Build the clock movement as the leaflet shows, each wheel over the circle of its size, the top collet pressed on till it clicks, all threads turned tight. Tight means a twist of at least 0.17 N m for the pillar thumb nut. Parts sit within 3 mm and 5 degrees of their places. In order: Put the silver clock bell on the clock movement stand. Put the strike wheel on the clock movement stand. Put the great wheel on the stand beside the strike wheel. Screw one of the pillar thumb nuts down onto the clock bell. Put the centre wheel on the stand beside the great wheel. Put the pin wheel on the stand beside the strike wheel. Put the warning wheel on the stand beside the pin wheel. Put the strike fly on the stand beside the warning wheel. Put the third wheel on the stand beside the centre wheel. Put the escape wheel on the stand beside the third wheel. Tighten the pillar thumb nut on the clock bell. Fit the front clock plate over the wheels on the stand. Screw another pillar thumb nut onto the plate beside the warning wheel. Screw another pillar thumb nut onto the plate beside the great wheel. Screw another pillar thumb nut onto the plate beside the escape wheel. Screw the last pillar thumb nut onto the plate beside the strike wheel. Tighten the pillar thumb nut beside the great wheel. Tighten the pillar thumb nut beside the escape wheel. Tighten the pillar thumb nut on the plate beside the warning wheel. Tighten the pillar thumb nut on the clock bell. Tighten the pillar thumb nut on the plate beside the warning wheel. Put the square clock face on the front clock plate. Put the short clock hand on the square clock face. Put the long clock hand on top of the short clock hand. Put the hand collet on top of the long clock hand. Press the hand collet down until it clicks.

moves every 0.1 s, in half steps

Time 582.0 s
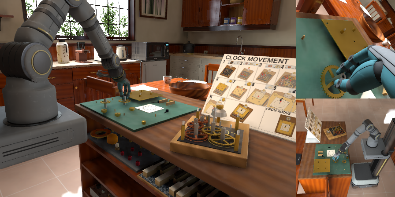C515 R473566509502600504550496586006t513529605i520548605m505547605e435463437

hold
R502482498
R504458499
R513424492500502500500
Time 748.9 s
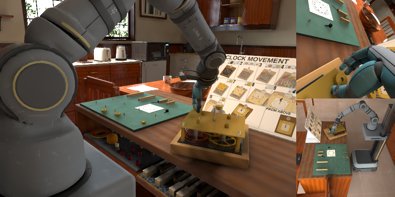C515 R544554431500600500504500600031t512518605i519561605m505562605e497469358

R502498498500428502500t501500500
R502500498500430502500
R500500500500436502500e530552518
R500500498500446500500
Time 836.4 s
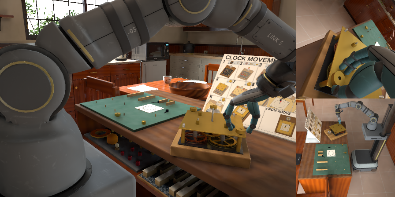C515 R562553383503600501420502560031t512518604i520561606m506561605e513481345

hold
hold
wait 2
Rt501504500i500494499m500495500
R500500500500502500500
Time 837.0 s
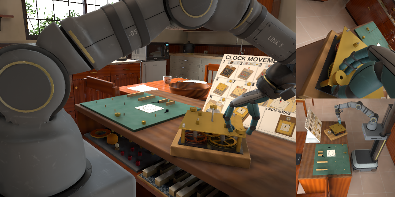C515 R562554383503600501419502558029t512519604i520561606m506560605e514482345

Ri500494499
R500500500500506500500t500501500i500496500m500495500
R500498500500524500500t500498500i500497500m500495500
R500498500500544500500i500497500m500495500
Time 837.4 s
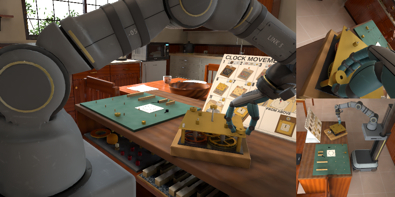C515 R562554383503600501421502561021t513520604i521554605m506554605e514481345

R500498500500570500500i499496500m500495500
R500500500500588500500i499500500m500495500
R500500498500600500500i500502500m500495500
R500498498500604500500t501505500i500499500m499499499
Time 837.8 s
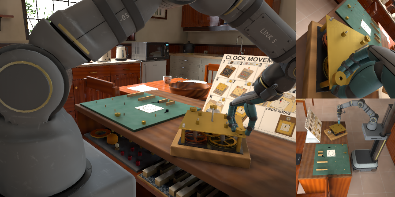C515 R562554383503600500453502588021t512518604i520553605m506550606e508472341

R501498496500606500500t502512498i499495499m499497498
R500500498500606500500t502518496i499492498m499493496
R500500498500606500500
R498500500500606500500t503516495i499491497m500491496
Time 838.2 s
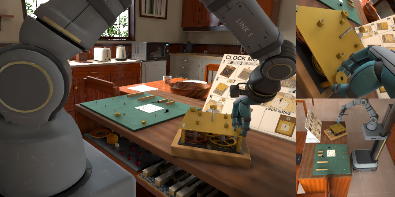C515 R562554383502600498509502600017t511521604i520552605m505550605e500463340

R498498500500606500500t504516496
R498498500500606500500
R498500500498606500500
R496500499498604500500
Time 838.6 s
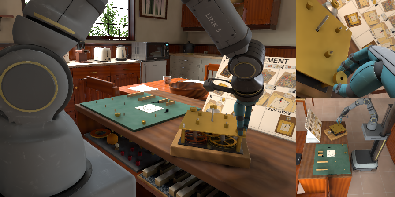C515 R563554382500600497563502578016t510522604i521551605m506551605e491457341

R496502501498602500500
R496502501500600500500
R496502501500600500500e414534640
R496502501498602500500t506514496m499489495
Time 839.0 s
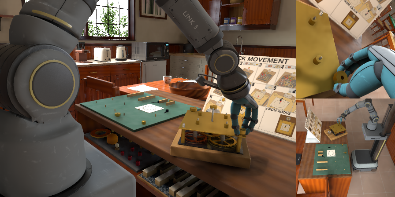C515 R563554382498600498594503533016t510523604i521552605m506551605e481458356

R495500503498604498500
R495498505496604497500t503515496i498492498m499491497
R497496508496604497500
R497496508496604497500
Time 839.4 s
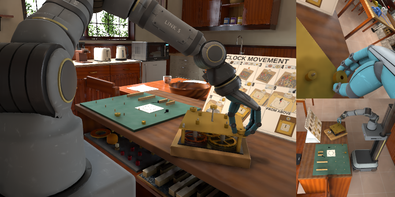C515 R562554382497600499599503484016t511523604i521553605m506551605e467473380

R497498508496606499500
R497498506498606500500
R497500506498598500500i498491497m499489495
R497500506498584500500
